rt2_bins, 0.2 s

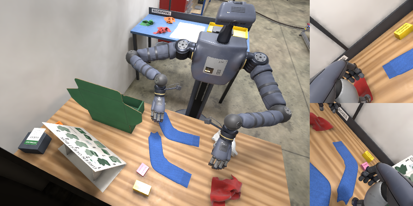R 477 -245 203, 0 0 -100, 98 21 -1, 45, tips 16 19 124, 21 77 125, 4 80 125, -12 80 122, -28 82 109. L 639 74 200, -1 0 -100, -100 8 1, 44, tips 15 -20 124, 21 -77 125, 4 -80 125, -12 -80 122, -28 -82 109. Base. Camera 1003 -134 962, -62 -18 -76, -30 95 2

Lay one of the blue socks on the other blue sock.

0 138 126 102 128 128 136 133 128 128 128 128 128 128 128 127 128 128 128 128 128 128 128 141 111 103 128 127 125 123 128 128 128 128 128 128 128 128 128 128 128 128 128 128 128 128 128 128
